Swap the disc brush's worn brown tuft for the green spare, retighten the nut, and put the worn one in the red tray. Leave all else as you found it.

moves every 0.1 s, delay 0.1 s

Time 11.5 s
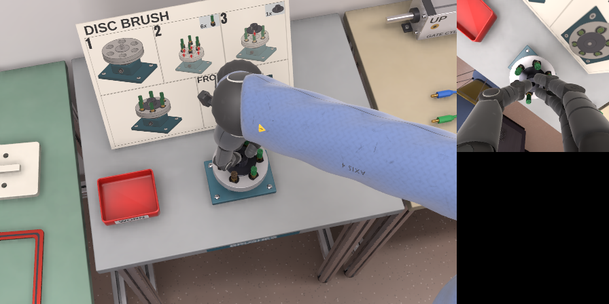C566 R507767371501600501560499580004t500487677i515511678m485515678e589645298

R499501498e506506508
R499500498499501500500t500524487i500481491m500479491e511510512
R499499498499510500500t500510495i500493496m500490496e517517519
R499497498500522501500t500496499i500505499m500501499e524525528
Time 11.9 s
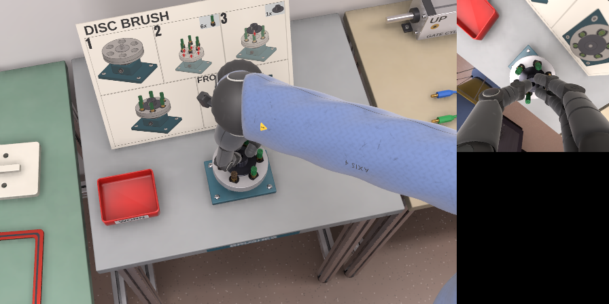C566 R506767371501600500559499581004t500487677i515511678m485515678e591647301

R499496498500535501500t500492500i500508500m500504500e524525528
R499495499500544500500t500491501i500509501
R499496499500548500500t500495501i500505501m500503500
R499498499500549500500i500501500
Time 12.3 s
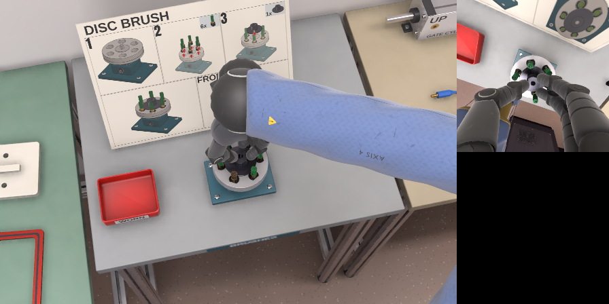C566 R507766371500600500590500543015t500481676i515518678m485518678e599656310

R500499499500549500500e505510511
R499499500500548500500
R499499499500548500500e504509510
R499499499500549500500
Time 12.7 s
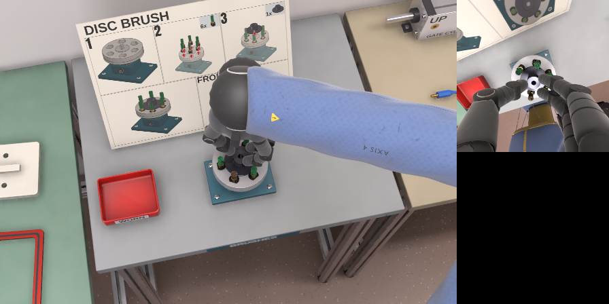C566 R507766371500600500595500470018t500479677i515519678m485519678e602660314

R500499499500549499500e504509509
R500499499500548499500
R499499498500547500500e504509508
R499499498500547500500
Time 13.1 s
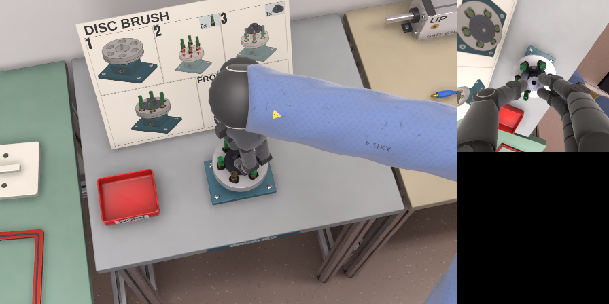C566 R507766371500600500550500413018t500479677i515519678m485519678e603664318

R500499498500546500500
R499499499500546500500e503508508
R499499499500547499500
R499499498500547499500e502507507
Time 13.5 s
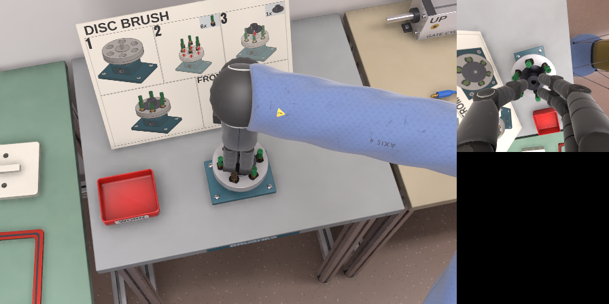C566 R507766371500600500481500402018t500479677i515519678m485519678e605667321

R500499498500546500500
R500499498500546500500e504508507
R499499499500547500500
R498499499500546500500e502507507
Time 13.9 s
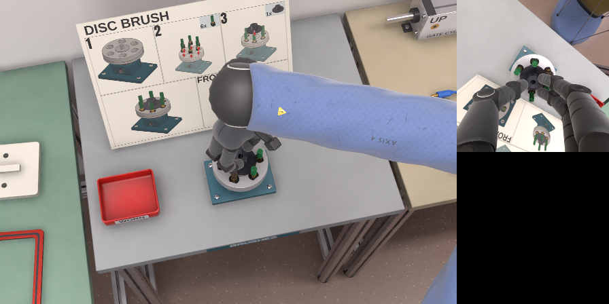C566 R507766371500600500421500438018t500479677i515519678m485519678e606670324

R499499498500544500500
R499498498500544499500e499498498
R499499498500545499500e497493493
R498498498500545500500
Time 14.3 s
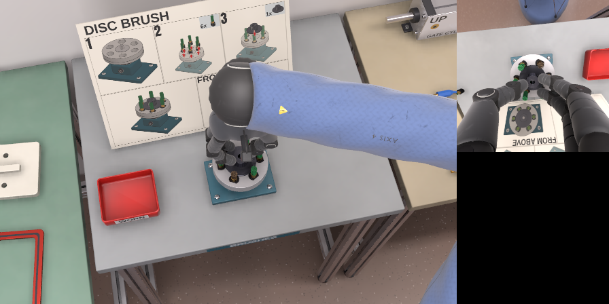C566 R507766371500600500400500503018t500479677i515519678m485519678e606671325

R499499499500546500500e504507505
R500501500500547500500
R499501499501546500500e503507506
R499501498501544500500e499494494
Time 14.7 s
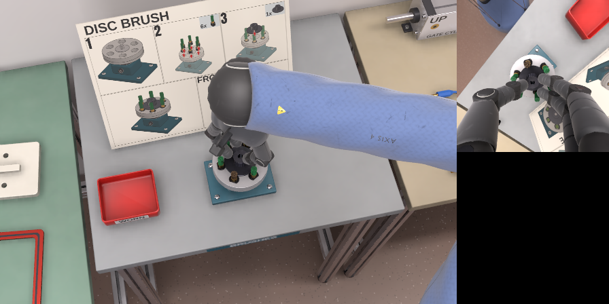C566 R507766370500600500426500567018t500479677i515519678m485519678e607672326

R498501498500540500500e496487488
R498500498500527500500
R499500499500511500500
hold
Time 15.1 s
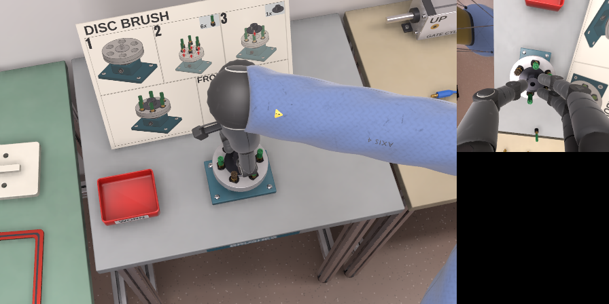C566 R506767370500600500474500596018t500479677i515519678m485519678e605669323

hold
Ri500502501
Rt500502500i500500501m500498500
Rt500505500i500496501m500495500
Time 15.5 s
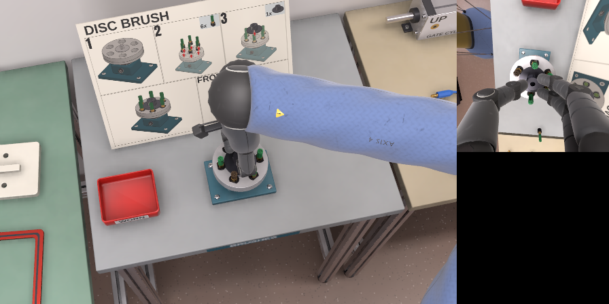C566 R507767370500600500475500597017t500479677i515518678m485519678e606669323

R500500499t500505500
R500500499500499500500t500505500i500495500m500495500
Rt500505500i500494500m500495500
R499500499500498500500t500506500i500494500m500499500
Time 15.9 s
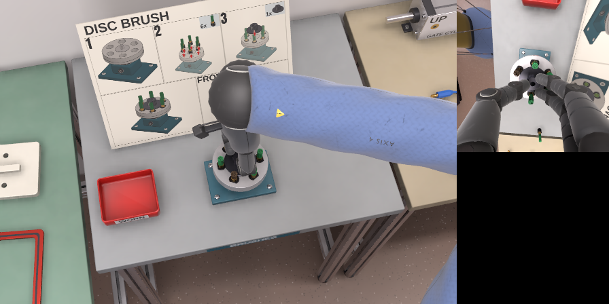C566 R507768370500600500475500597009t500483677i515514678m485515678e606669323

R499501499500496500500t500506499i500499499m500500499
R499501499500488500500t500507499e500498499
R499502500501477500500t500508496i500491496m500491497
R500502500501466500500t500518491i500482493m500483494e499497496
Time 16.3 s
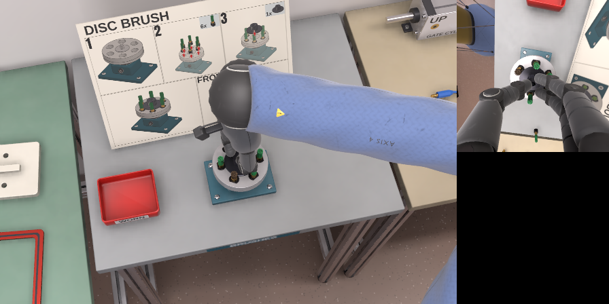C566 R507767370500600499466501594004t500487677i515512679m485515678e605669323

R500502500500458500500t500528484i500475489m500475489
R500502499500454500500t500530483i500475488e499496495
R500502500500453500500
R500502500501453500500e498494494
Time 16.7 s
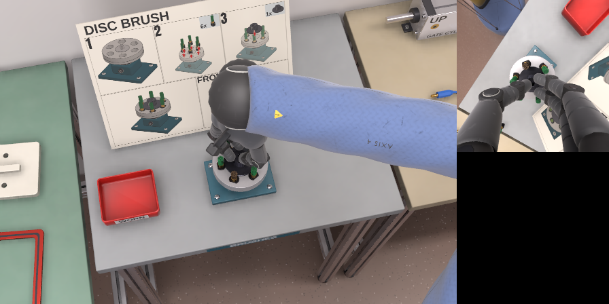C566 R507767370500600499419500559004t500486677i515511678m485514678e605666320

R500502501501452500500
R500502501501452500500e497494494
R500502501500453500500
R499502502500452500500e496493494
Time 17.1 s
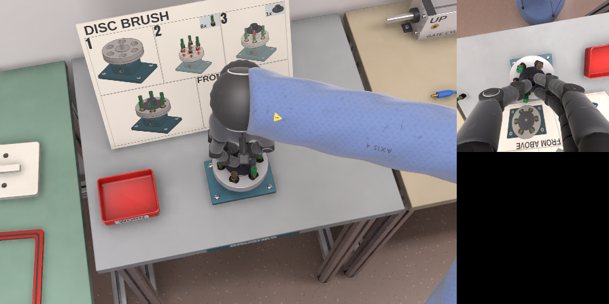C566 R507767370500600500400500491004t500487677i515511679m485514678e603663317

R499502502501451500500
R498502502501451500500e496493493
R498503502501451500500
R498503502501451500500e495493492
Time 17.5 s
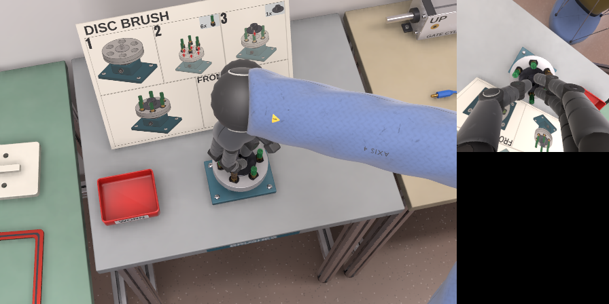C566 R507767370500600499431499427004t500487677i515511679m485514679e601659314

R497502502501451501500
R497503501501450501500e495493492
R497503501501450501500
R496503501501451500500e494492492
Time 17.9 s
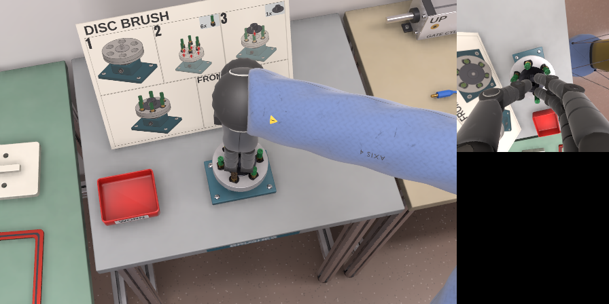C566 R508767370500600499499499400004t500487677i515511679m485515679e598655309

R496503500501451501500e494492492
R496503500501450501500e495493492
R496503499501450501500e496494492
R496503499500451501500e496494492
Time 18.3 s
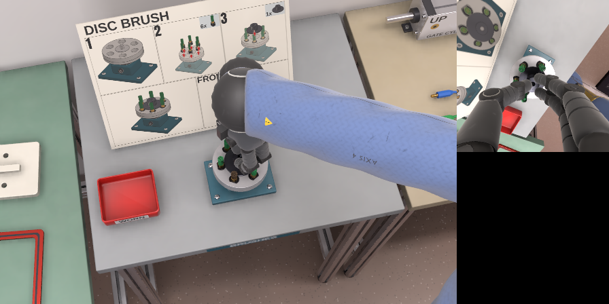C566 R507767371501600499567499426004t500487677i515511679m485515679e594651305

R496503499500451501500e496494492
R496503498500450502500e496494492
R497503498500450502500
R497503498500451501500
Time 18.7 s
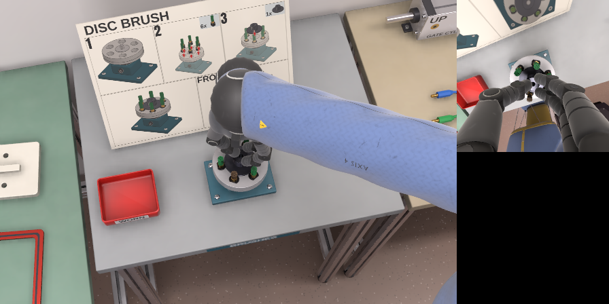C566 R507767371501600500600499490004t500487677i515512679m485515679e589646300

R497503497500451501500e494495491
R498503497500452501500
R498503497499459501500e509506506
R498503498499468501500e521516521
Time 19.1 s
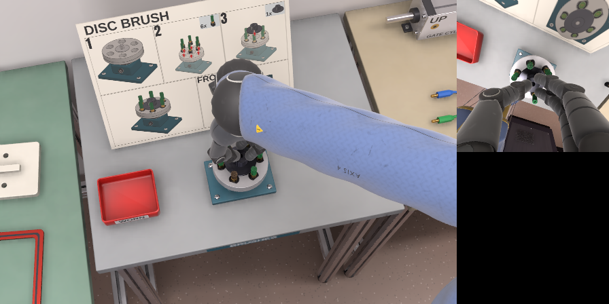C566 R507767371501600501580499560004t500487677i515511679m485515679e585643295

R499503498499481501500
hold
hold
R499501498t500529484e509508510
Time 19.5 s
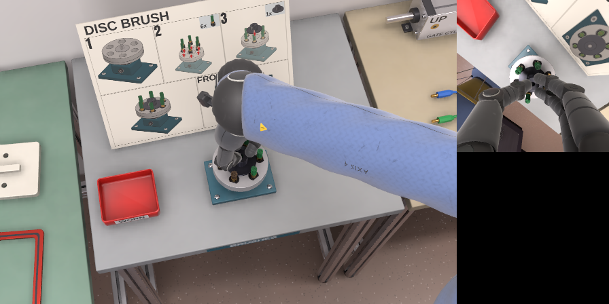C566 R507767371501600501559499581004t500487677i515511679m485514679e589646299

R499500498499501501500t500521489i500483492m500482492e513511514
R499499498499510501500t500505496i500497497m500495497e517516520
R498497498500522500500t500494499i500507499m500504499e522525529
R498496498500535500500t500492500i500508500m500505500e521526528
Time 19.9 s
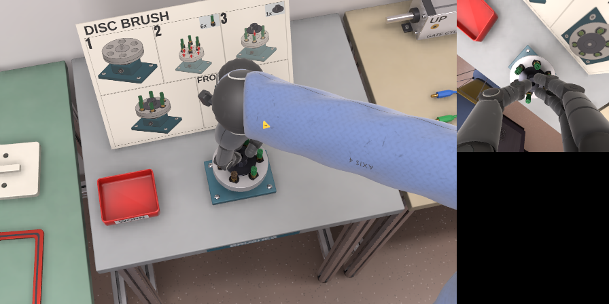C566 R507767371500600500564500577004t500487677i515511679m485515679e594650303

R499495498500544500500t500491501i500508501m500505500
R499496499500548500500t500496501i500504500m500502500
R498498499500548500500t500499500i500501500
R499500499500548500500t500501500e504509511
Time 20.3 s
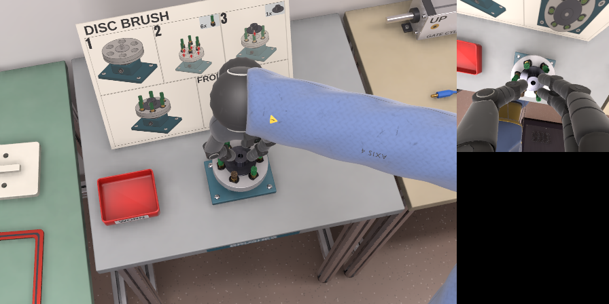C566 R507765371500600500597500525018t500479676i515519678m485520678e600658312

R499499499500549500500
R499499499500549500500
R500499499500548499500e503509509
R500499499500547499500
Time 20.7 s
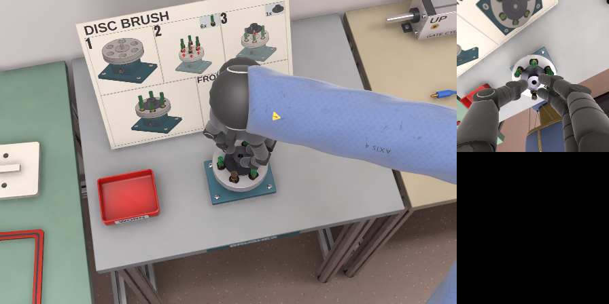C566 R507766371500600500588500453018t500479676i515519678m485519678e603662316

R499499498500546500500e504508508
R499499499500546500500
R500499499500547500500
R500500499500547500500e504509508
